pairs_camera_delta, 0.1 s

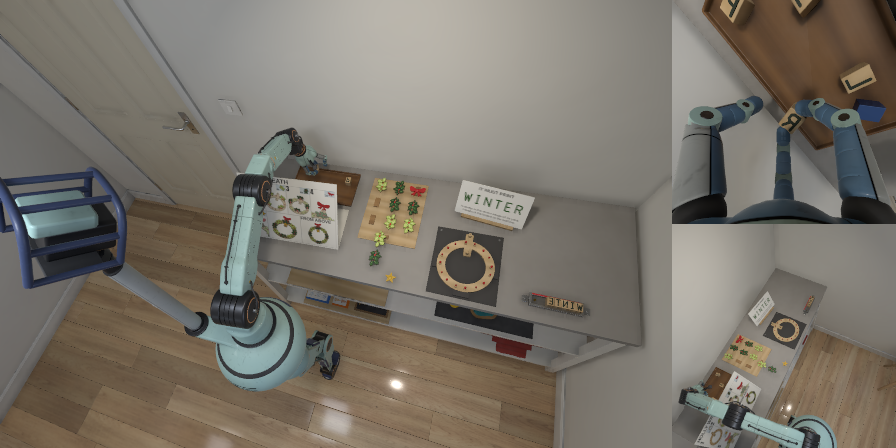R -82 -258 1694, 43 30 85, -90 23 37, 39, tips 0 -35 146, 21 11 147, -20 11 147. Base. Camera 2266, -17 -47 -87

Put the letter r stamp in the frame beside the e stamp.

position x=+36 y=+10 z=-24 rotation rx=+9.1 ry=+4.0 rz=+19.5 grip=-15 thumb thumb_x=+0 thumb_y=+0 thumb_z=+0 index index_x=-9 index_y=-1 index_z=-3 middle middle_x=+10 middle_y=-2 middle_z=-3 | base forward=+0 left=+0 turn_left=+0.0
